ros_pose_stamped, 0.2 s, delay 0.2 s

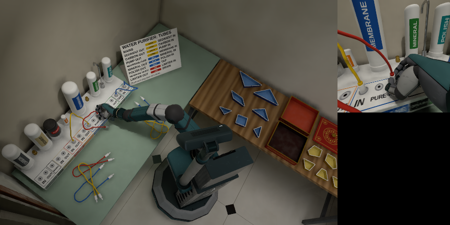R 522 525 65, 5 77 -63, 99 5 14, 0, tips 21 33 107, 18 58 108, 5 33 91. Base. Camera -260 534 1580, 38 -26 -89, -37 -92 11
pose: {position: {x: 0.5215, y: 0.5253, z: 0.0649}, orientation: {x: -0.599, y: -0.676, z: -0.340, w: 0.263}}
gripper: {position: 0.0000}
thumb: {thumb_x: 0.0210, thumb_y: 0.0334, thumb_z: 0.1070}
index: {index_x: 0.0183, index_y: 0.0580, index_z: 0.1080}
middle: {middle_x: 0.0055, middle_y: 0.0332, middle_z: 0.0910}
base: {forward: 0.0000, left: 0.0000, turn_left: 0.000}

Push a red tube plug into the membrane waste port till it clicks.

pose: {position: {x: 0.5197, y: 0.5245, z: 0.0557}, orientation: {x: -0.591, y: -0.683, z: -0.347, w: 0.254}}
thumb: {thumb_x: 0.0190, thumb_y: 0.0444, thumb_z: 0.1020}
index: {index_x: 0.0203, index_y: 0.0490, index_z: 0.1030}
middle: {middle_x: 0.0065, middle_y: 0.0422, middle_z: 0.0730}
